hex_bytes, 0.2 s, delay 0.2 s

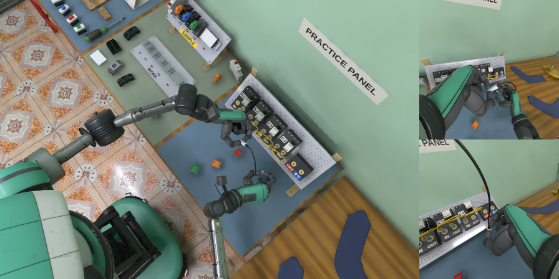R 178 998 205, 36 55 75, 93 -27 -25, 1, tips 18 35 106, 19 56 108, 7 45 64, -10 41 58, -21 41 53. L 94 841 256, 32 69 -65, -83 -12 -54, 0, tips 18 -34 106, 19 -54 108, 6 -45 63, -10 -43 56, -22 -42 51. Base. Camera 1125, 0 95 30, 100 0 0

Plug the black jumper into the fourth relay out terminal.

85B8508AC736911781FFF80080080080080080080080080080080080080080080077175C84A77B8A57FBFFF800800800800800800800800800800800800800800800800800800
